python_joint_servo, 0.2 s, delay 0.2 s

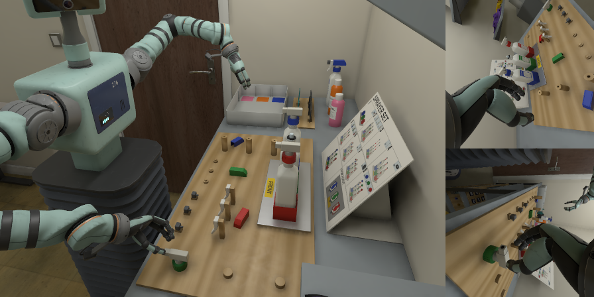R joints -10 93 -22 132 87 -9 -75, 348 -291 83, 71 0 -71, 0 100 0, 30, tips 12 18 104, 20 61 106, 5 61 105. L joints 51 106 -41 122 118 -52 -13, 428 337 272, 28 20 -94, -58 82 0, 36, tips 12 -15 104, 20 -63 105, 6 -64 105. Torso joints 319. Base. Camera 635 -724 647, -24 82 -52, 97 24 -5
right.servo_j([-0.169, 1.617, -0.383, 2.303, 1.520, -0.157, -1.313])
right.gripper.move(0.030)
right.move_thumb(0.012, 0.018, 0.104)
right.move_index(0.020, 0.061, 0.106)
right.move_middle(0.005, 0.061, 0.105)
left.servo_j([0.886, 1.857, -0.719, 2.128, 2.058, -0.916, -0.219])
left.gripper.move(0.036)
left.move_thumb(0.012, -0.015, 0.104)
left.move_index(0.020, -0.063, 0.105)
left.move_middle(0.006, -0.064, 0.105)
torso.move(0.319)
base.move(0.000, 0.000, 0.000)

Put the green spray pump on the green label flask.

right.servo_j([-0.176, 1.629, -0.387, 2.293, 1.619, -0.141, -1.420])
right.gripper.move(0.031)
left.servo_j([0.886, 1.856, -0.720, 2.128, 2.056, -0.916, -0.218])
left.gripper.move(0.037)
left.move_thumb(0.012, -0.014, 0.104)
